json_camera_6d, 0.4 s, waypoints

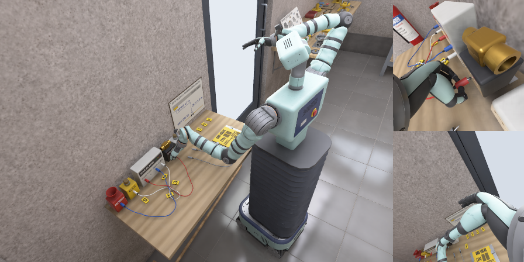R 282 -439 1311, -81 57 -14, -44 -44 79, 81, tips 13 -10 103, 18 89 104, 3 90 105. L -135 163 1554, -7 49 87, 53 -72 45, 4, tips 14 -27 91, 15 -50 91, 5 -37 55. Base. Camera 1186, -11 -73 -67
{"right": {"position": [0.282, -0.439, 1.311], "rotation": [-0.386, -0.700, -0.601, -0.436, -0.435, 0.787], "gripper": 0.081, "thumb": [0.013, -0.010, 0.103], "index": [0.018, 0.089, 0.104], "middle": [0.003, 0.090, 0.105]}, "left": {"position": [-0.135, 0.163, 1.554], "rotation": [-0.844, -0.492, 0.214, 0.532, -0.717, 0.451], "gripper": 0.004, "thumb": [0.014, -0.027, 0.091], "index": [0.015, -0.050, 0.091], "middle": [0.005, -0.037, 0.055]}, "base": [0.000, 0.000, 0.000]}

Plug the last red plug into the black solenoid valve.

{"right": {"position": [0.282, -0.439, 1.310], "rotation": [-0.386, -0.699, -0.602, -0.437, -0.436, 0.787], "gripper": 0.081, "thumb": [0.013, -0.010, 0.103], "index": [0.018, 0.089, 0.104], "middle": [0.003, 0.090, 0.105]}, "left": {"position": [-0.138, 0.161, 1.555], "rotation": [-0.844, -0.493, 0.214, 0.533, -0.716, 0.451], "gripper": 0.000, "thumb": [0.015, -0.030, 0.089], "index": [0.016, -0.047, 0.089], "middle": [0.005, -0.038, 0.054]}, "base": [0.000, 0.000, 0.000]}
